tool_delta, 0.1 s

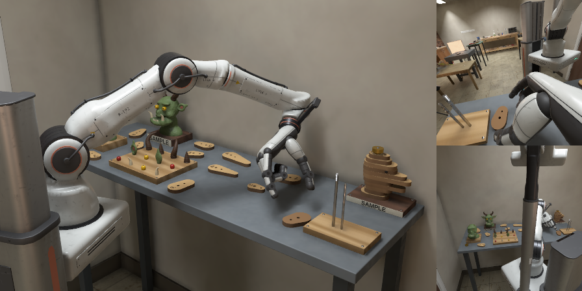R 195 572 1211, 29 73 -62, -90 -1 -43, 64, tips 21 8 177, 22 124 178, 9 62 105, -14 57 94, -30 55 85. Base. Camera 1513, 0 35 94, 100 1 0

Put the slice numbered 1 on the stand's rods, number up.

R501501505500499500500t500501500i500500500m500499500l500500500 B500500500
